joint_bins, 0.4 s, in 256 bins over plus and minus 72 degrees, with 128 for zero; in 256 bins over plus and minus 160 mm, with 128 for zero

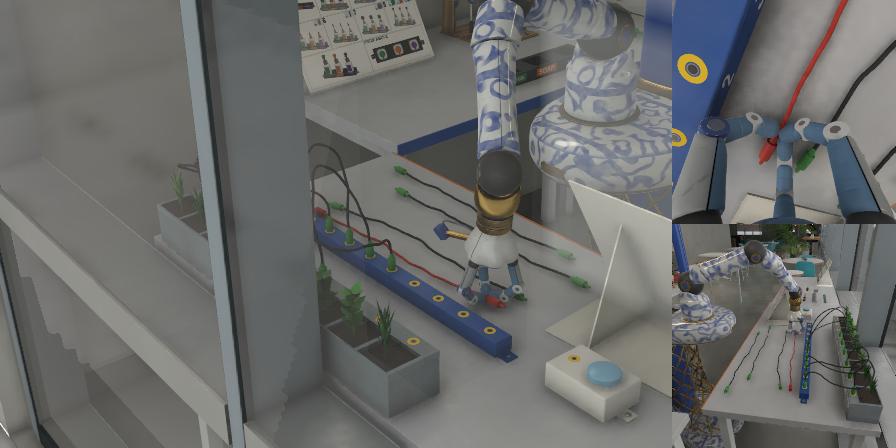R joints -4 61 30 87 -45 48 -126, 538 186 6, 0 -10 -99, -100 0 0, 3, tips 0 -14 132, 1 2 132, -9 6 130. Torso joints 576. Base. Camera 1644 1354 1013, -50 -73 -47, -81 59 -5

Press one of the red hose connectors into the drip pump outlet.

126 123 129 122 136 136 138 0 128 127 129 129 128 129 127 128 129 128 128 128 128
